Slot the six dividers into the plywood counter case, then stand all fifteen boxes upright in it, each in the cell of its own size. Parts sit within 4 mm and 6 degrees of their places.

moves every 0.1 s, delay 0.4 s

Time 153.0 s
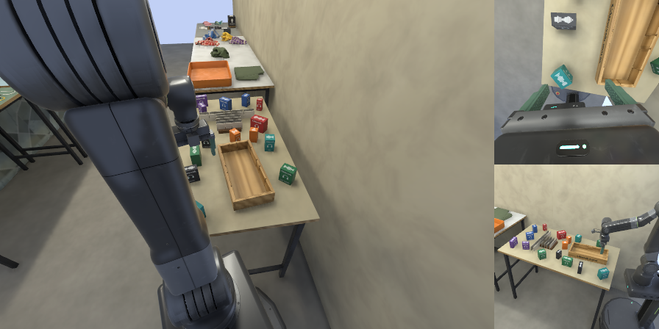C545 R458614368500600500590500544110e470509289

hold
R500497499
R500490499e500491500
R500482500e500482500
R500476500e500478499
R500475499e501479498
R500477499e500479499
R500479499e500479500
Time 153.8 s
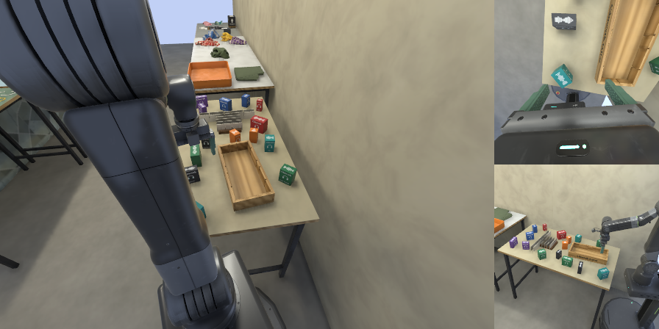C545 R458613368500600500590500544110e471509288

R500482500e499479501
R500487500e499481503
hold
hold
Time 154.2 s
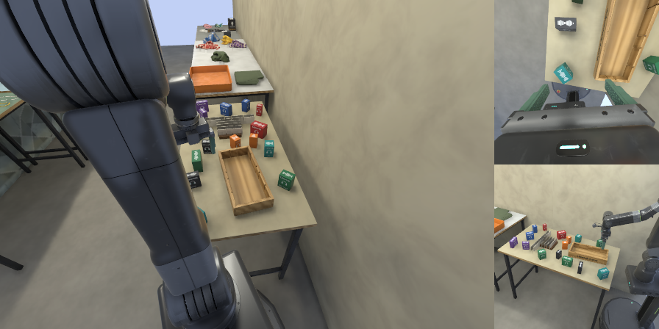C545 R458612368500600500590500544110e471510288

R500500499
hold
hold
B500501499
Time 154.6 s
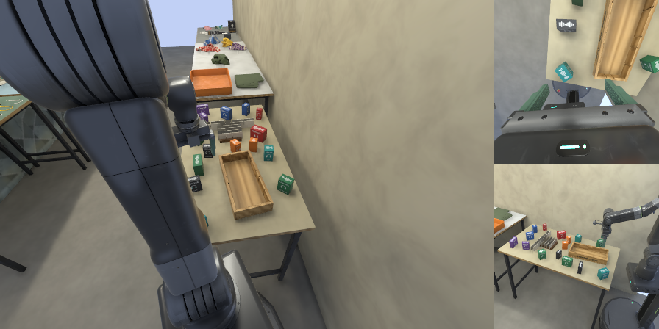C545 R458614368500600500590500544110e470509289

B499504495
B497508488
B496514480
B495519473
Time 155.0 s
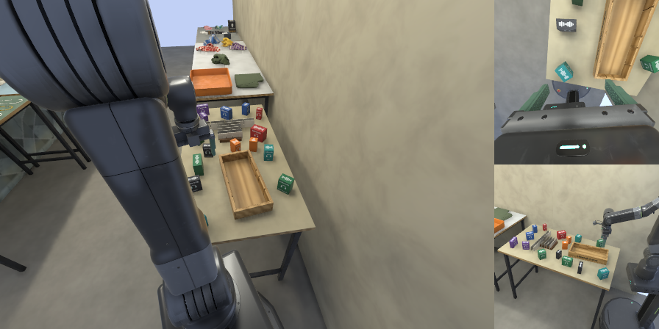C545 R458614368500600500590500544110e470509289

B494524466
B492529459
B491534452
B491538447
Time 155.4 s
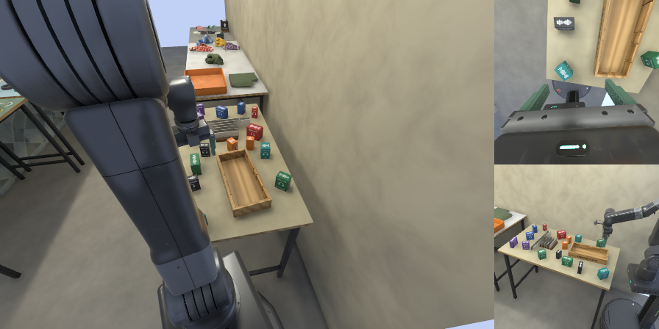C545 R458614368500600500590500544110e470509289

B490542442
B490545436
B489548431
B488551427
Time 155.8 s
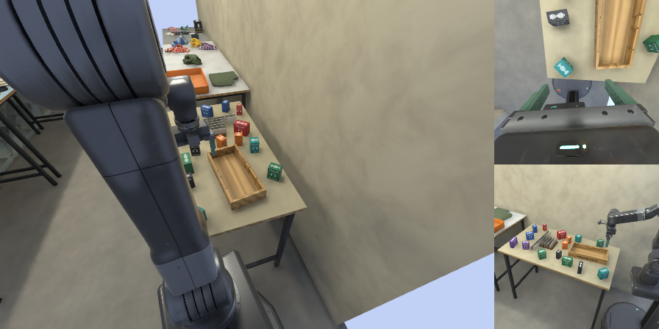C545 R458614368500600500590500544110e470509289

B488554424
B488557421
B487558419
B487559417
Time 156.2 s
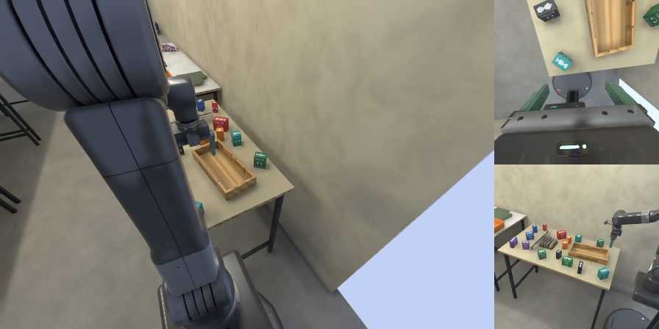C545 R458614368500600500590500544110e470509289

B487560415
B487560415
B487560416
B488559417
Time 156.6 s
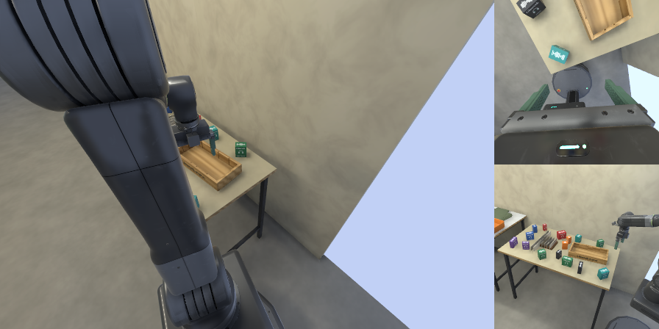C545 R458614368500600500590500544110e472509291

B488558418
B488557420
B487555423
B488552426
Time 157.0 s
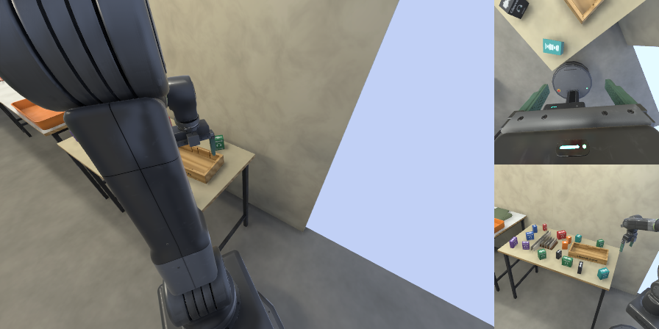C544 R458614368500600500590500544110e470509289

B489549430
B490546435
B490542440
B490538446
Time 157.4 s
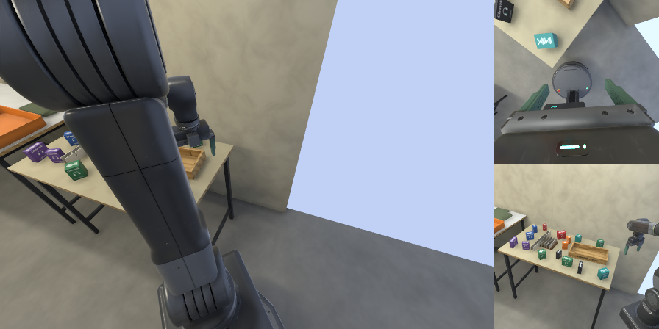C544 R458614368500600500590500544110e470509289

B491534452
B492530458
B494525464
B495520471
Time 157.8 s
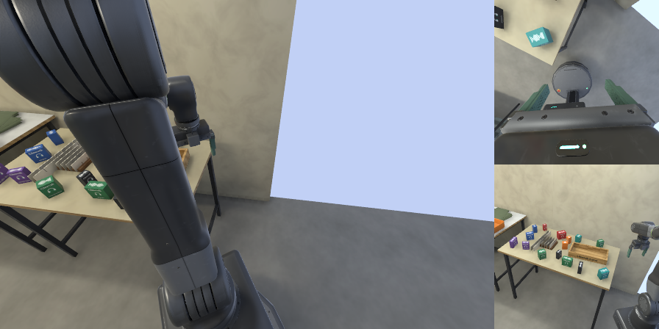C545 R458614368500600500590500544110e471509289

B496515479
B497510486
B498505493
B500503498
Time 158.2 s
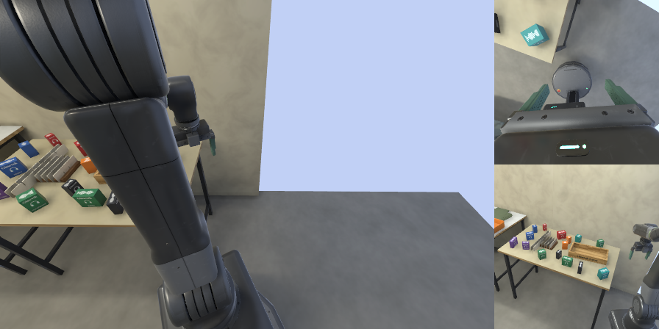C545 R458614368500600500590500544110e471509289

B503506499
B505511496
B507518494
B510524493
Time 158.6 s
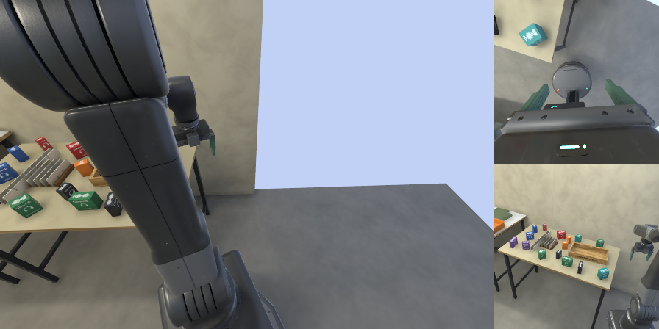C545 R458614368500600500590500544110e470509289

B512529492
B514533490
B516538488
B518543486
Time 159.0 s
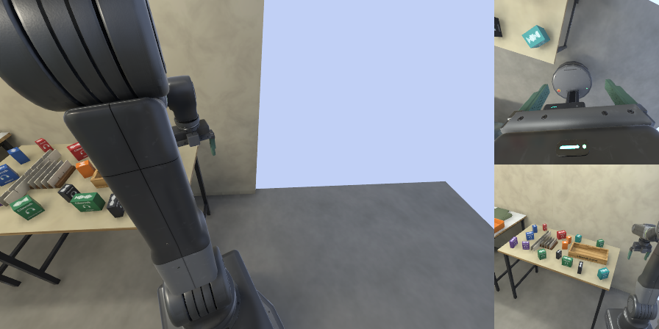C545 R458614368500600500590500544110e470509289

B520547485
B522551484
B524555483
B525558482
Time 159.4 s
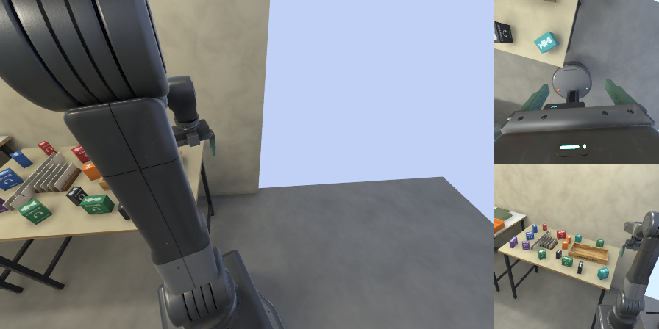C545 R458614368500600500590500544110e470509289

B526561482
B527563481
B528565480
B529566479
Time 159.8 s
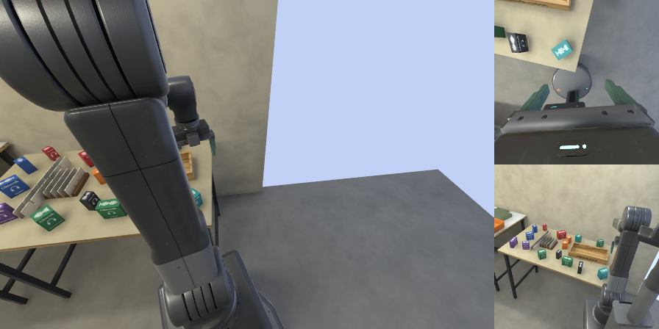C545 R458614368500600500590500544110e470509289

B529567479
B529568479
B529568479
B529568479
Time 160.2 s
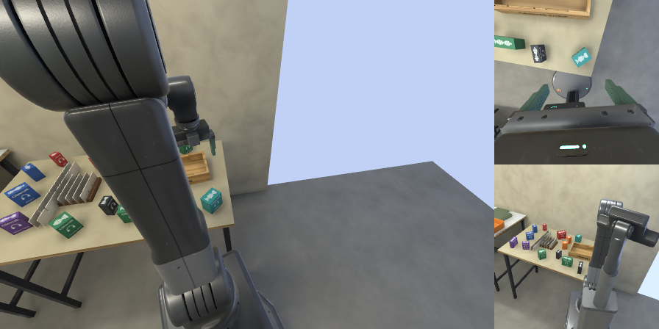C545 R458614368500600500590500544110e470509289

B529567479
B529566479
B528563480
B526561481
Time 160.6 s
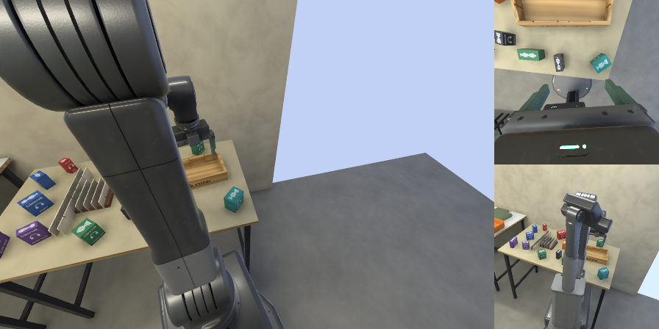C545 R458614368500600500590500544110e471509289

B525559482
B524556483
B522552484
B520548485
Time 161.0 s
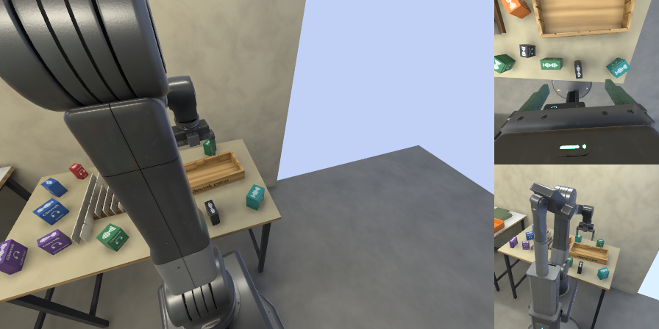C545 R458614368500600500590500544110e471509289

B519544486
B517540488
B515535489
B512530491
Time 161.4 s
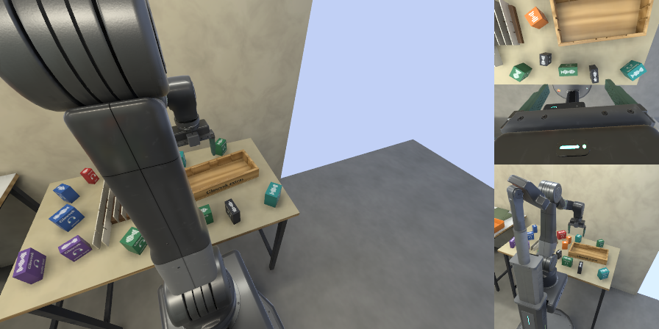C545 R458614368500600500590500544110e471509289

B510525492
B508519494
B506513496
B503508498
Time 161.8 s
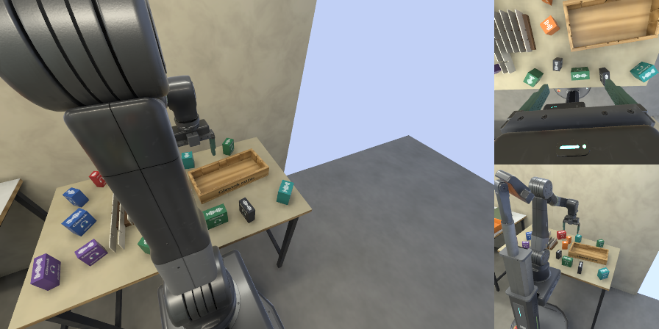C545 R458614368500600500590500544110e471509289

hold
hold
hold
hold
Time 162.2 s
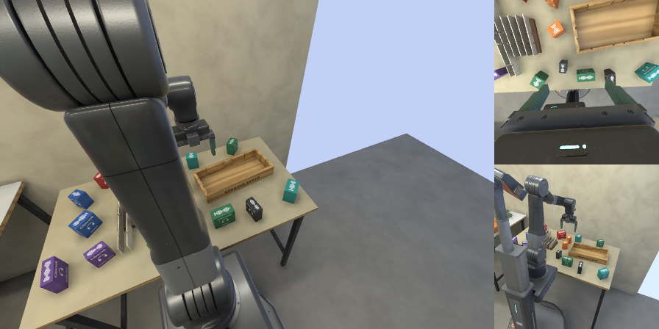C545 R458614368500600500590500544110e471509289

hold
B502500500
B512498500
B527495500
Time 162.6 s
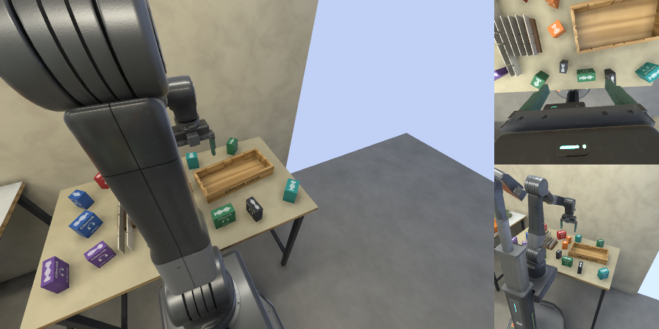C545 R458614368500600500590500544110e470509289

B537493500
B536493500
B524495500
hold
hold
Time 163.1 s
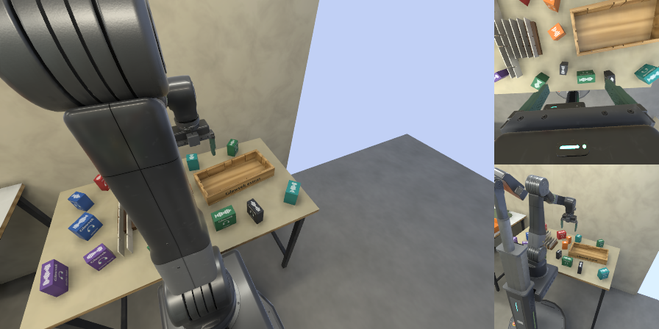C544 R458614368500600500590500544110e470509289

hold
hold
hold
hold
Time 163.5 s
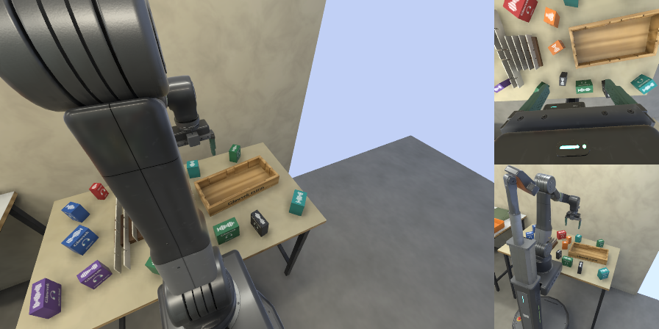C545 R458614367500600499590500544110e471509287

hold
R492505497500500500460
R481512495500500500460
R468520492500500500460
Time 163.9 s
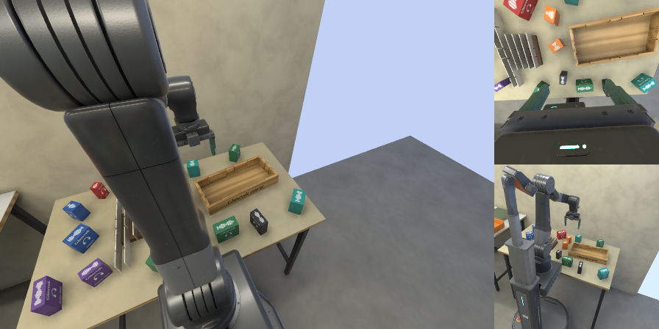C545 R458614368500600500590500544110e470509289

R459526490500500500460
R452531488500501500460
R448533487500501501460
R447534487500501501469
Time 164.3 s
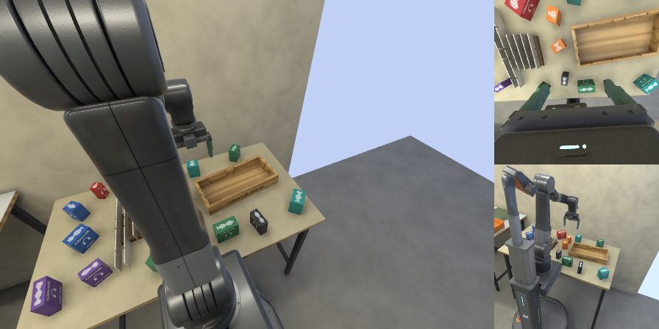C545 R452617367500600500590500544089e468509291

R448533487
R447533487
R447534487500501501500
R447534487
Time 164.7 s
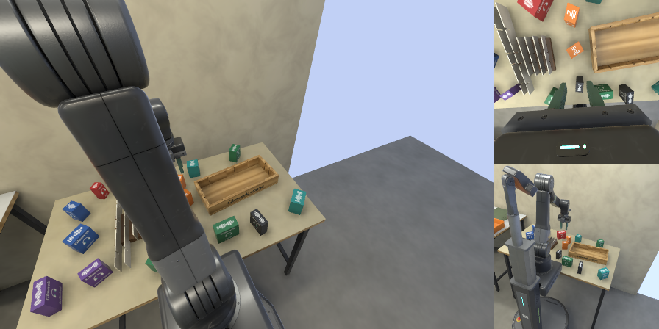C545 R432631362500600500590500543020e457512299

R448534487500501501500
R448534487
R450536487500501501500
R454537489
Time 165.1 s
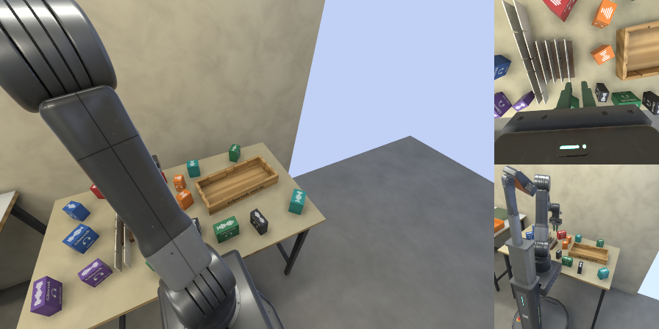C545 R409646356501600500591500542018e440519305

R461536491
R475531494
R488523497
R496512499
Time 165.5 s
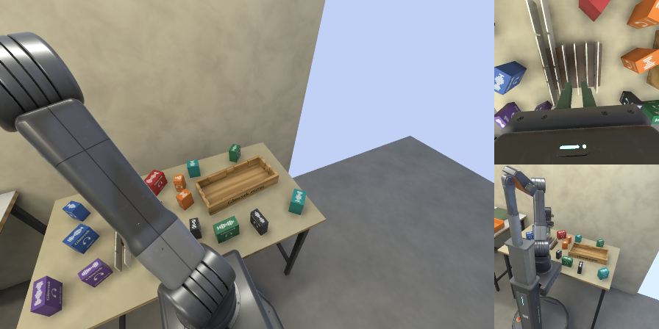C545 R387661351501600500591499541018e421530309

hold
hold
R502499499
R502501499
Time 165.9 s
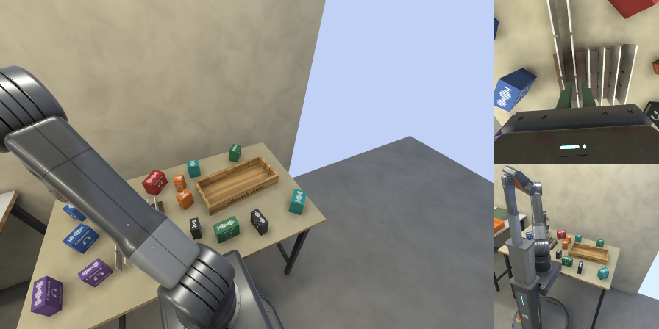C545 R378673349500600500591500541018e412537311

R502508498
R503515497
R503519498
R502518499
R501511500
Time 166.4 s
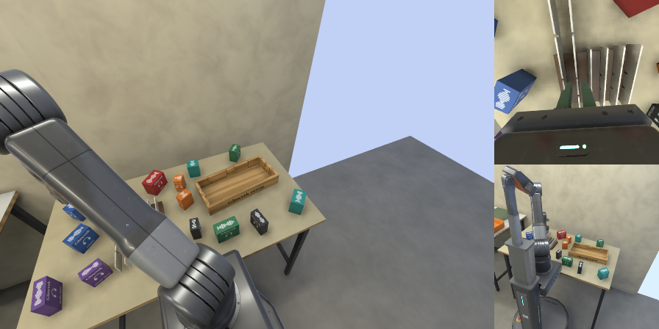C545 R377675348500600500591500541018e411538311

hold
R501499499501500500500
hold
hold
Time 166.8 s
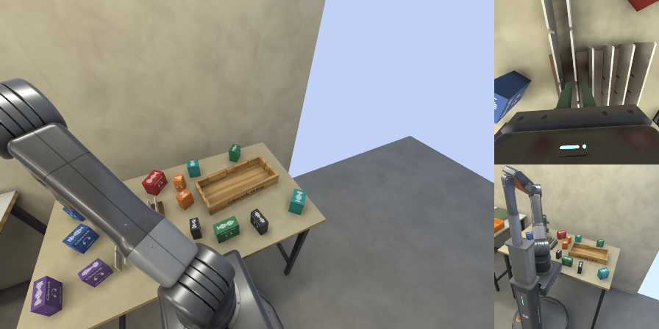C545 R378682348500600500591500541018e407543313

hold
hold
R502499500
R502498500
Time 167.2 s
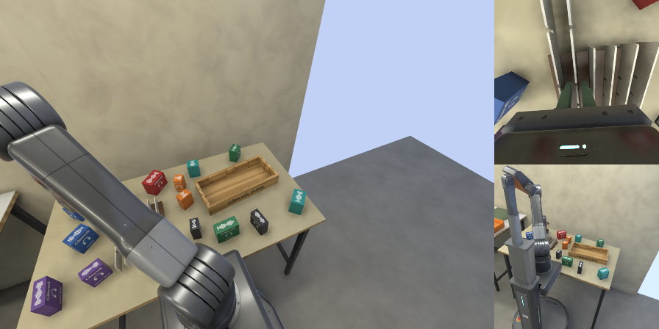C545 R378683348500600500591500541018e407543313

R502498499
hold
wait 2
R501499500500500500482
hold
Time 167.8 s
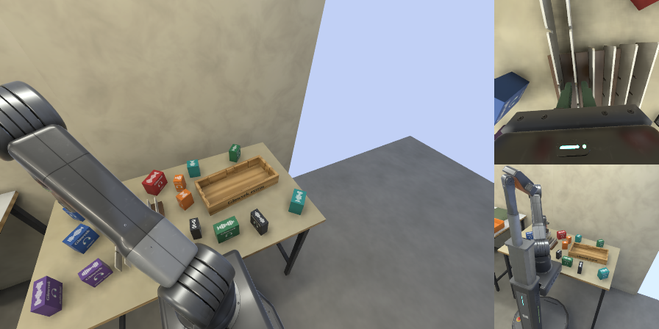C545 R378683348500600500591500541018e407543313

hold
hold
hold
hold
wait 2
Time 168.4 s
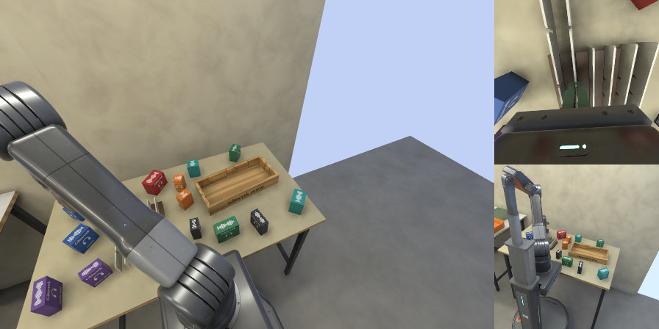C545 R378683348500600500591500541002e407543313

R502491499
R502482499
R501472500
R502463500
R509453503500501500500
R518450507500503500500
R536463515500509500500
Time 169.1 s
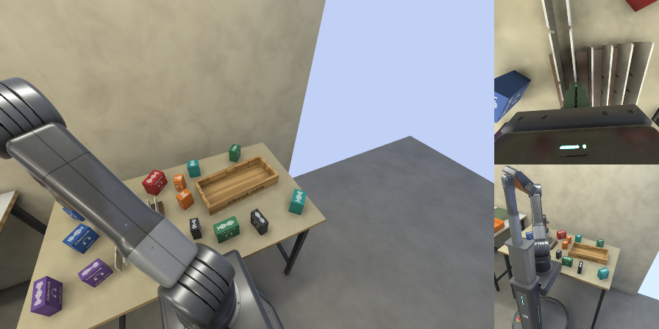C545 R379678348500600500591500541002e411538311

R551481521500515500500
R559494525500519500500
R560498526500522500500
R560500526500523499500
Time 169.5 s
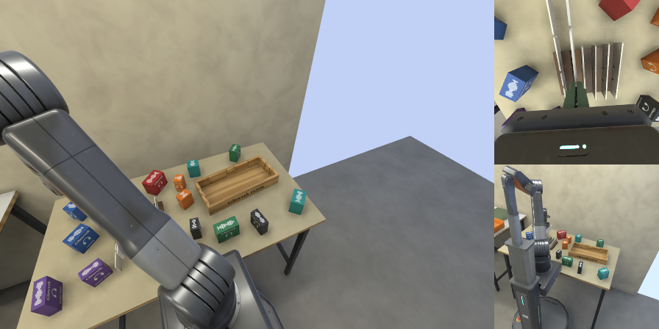C545 R383658350500600501593500538002e425527307

R560500525500523499500
R561500525500523500500
R561500526501523500500
R560500526501524499500
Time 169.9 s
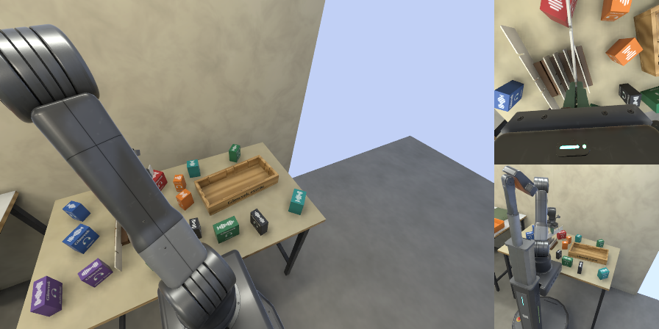C545 R408656361500600500600500509002e437523313

R560499525500524499500
R560499525500523499500
R560500526500523499500
R560500526501523499500
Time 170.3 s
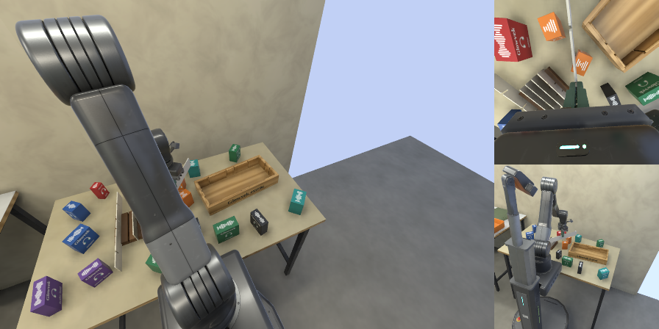C545 R434656372500600500597501475002e449522320

R560500526501523499500
R560500526501523500500
R559503525500523500500
R553512523500519499500
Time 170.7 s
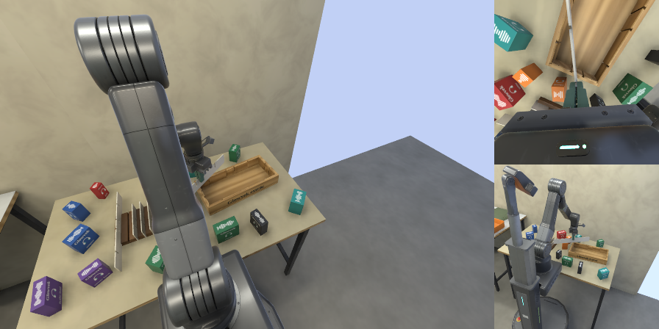C545 R459656383500600500582500443002e461523328

R544521519500513499500
R527525512
R511523505501502499500
R502513500
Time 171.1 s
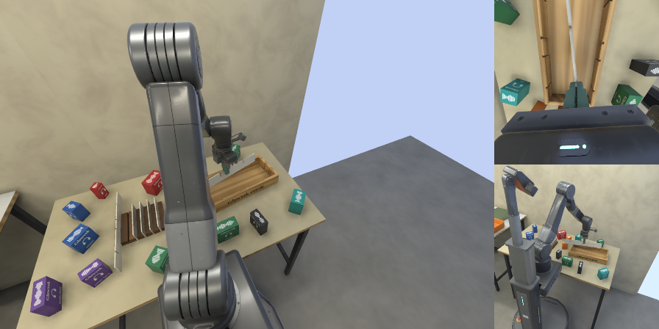C545 R484657394500600500558500419002e473528337

R499504498
R499500499500500500500
hold
hold
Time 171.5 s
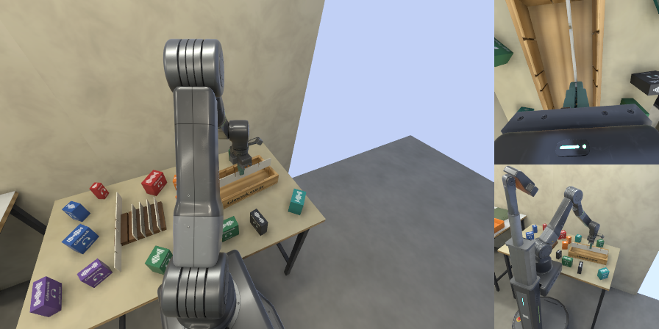C545 R494667398501600500551500414002e477534345

hold
hold
hold
hold
